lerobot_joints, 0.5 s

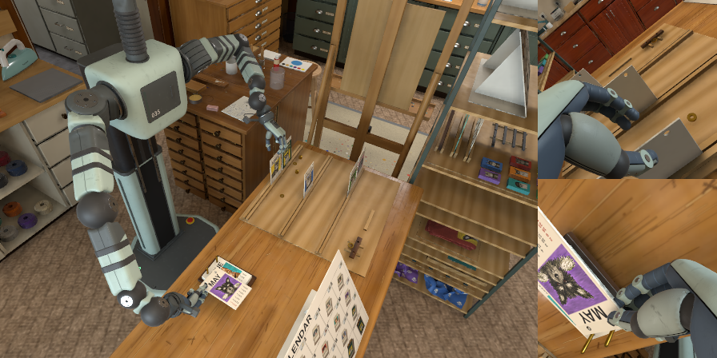R joints 72 39 31 40 -29 -63 69, 509 -285 72, -6 99 -16, 4 -15 -99, 0, tips 13 36 105, 19 46 105, 5 45 105, -8 28 54. L joints 133 103 18 135 22 34 -74, 384 290 164, 13 -25 -96, -99 -10 -11, 33, tips 13 -16 104, 20 -62 105, 5 -62 105, -8 -34 56. Torso joints 821. Base. Camera 915 -620 1048, -37 61 -71, 83 55 4
{"right_j1.pos": 72.5, "right_j2.pos": 38.5, "right_j3.pos": 31.1, "right_j4.pos": 40.0, "right_j5.pos": -28.8, "right_j6.pos": -63.5, "right_j7.pos": 69.1, "right_grip.pos": 0, "right_thumb_x.pos": 12.8, "right_thumb_y.pos": 36.3, "right_thumb_z.pos": 104.6, "right_index_x.pos": 19.4, "right_index_y.pos": 46.0, "right_index_z.pos": 105.0, "right_middle_x.pos": 4.9, "right_middle_y.pos": 45.0, "right_middle_z.pos": 105.5, "right_ring_x.pos": -8.1, "right_ring_y.pos": 28.4, "right_ring_z.pos": 54.3, "left_j1.pos": 133.5, "left_j2.pos": 103.3, "left_j3.pos": 18.5, "left_j4.pos": 134.5, "left_j5.pos": 22.5, "left_j6.pos": 33.7, "left_j7.pos": -74.4, "left_grip.pos": 41, "left_thumb_x.pos": 12.5, "left_thumb_y.pos": -16.3, "left_thumb_z.pos": 104.5, "left_index_x.pos": 19.7, "left_index_y.pos": -61.8, "left_index_z.pos": 105.0, "left_middle_x.pos": 4.9, "left_middle_y.pos": -62.3, "left_middle_z.pos": 105.4, "left_ring_x.pos": -8.4, "left_ring_y.pos": -34.0, "left_ring_z.pos": 55.5, "t1.pos": 821.3, "forward.pos": 0.0, "left.pos": 0.0, "turn_left.pos": 0.0}

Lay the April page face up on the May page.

{"right_j1.pos": 79.5, "right_j2.pos": 40.1, "right_j3.pos": 23.2, "right_j4.pos": 55.6, "right_j5.pos": -32.4, "right_j6.pos": -53.0, "right_j7.pos": 68.1, "right_grip.pos": 0, "right_thumb_x.pos": 14.9, "right_thumb_y.pos": 56.3, "right_thumb_z.pos": 95.5, "right_index_x.pos": 18.3, "right_index_y.pos": 36.6, "right_index_z.pos": 101.0, "right_middle_x.pos": 4.3, "right_middle_y.pos": 34.8, "right_middle_z.pos": 100.1, "right_ring_x.pos": -8.2, "right_ring_y.pos": 28.4, "right_ring_z.pos": 54.3, "left_j1.pos": 143.4, "left_j2.pos": 101.5, "left_j3.pos": 1.6, "left_j4.pos": 129.9, "left_j5.pos": 13.6, "left_j6.pos": 32.4, "left_j7.pos": -79.8, "left_grip.pos": 22, "left_thumb_x.pos": 12.6, "left_thumb_y.pos": -24.7, "left_thumb_z.pos": 104.5, "left_index_x.pos": 19.7, "left_index_y.pos": -54.9, "left_index_z.pos": 105.0, "left_middle_x.pos": 4.9, "left_middle_y.pos": -53.5, "left_middle_z.pos": 105.5, "left_ring_x.pos": -8.4, "left_ring_y.pos": -34.2, "left_ring_z.pos": 55.1, "t1.pos": 821.6, "forward.pos": -0.1, "left.pos": -0.1, "turn_left.pos": 0.0}
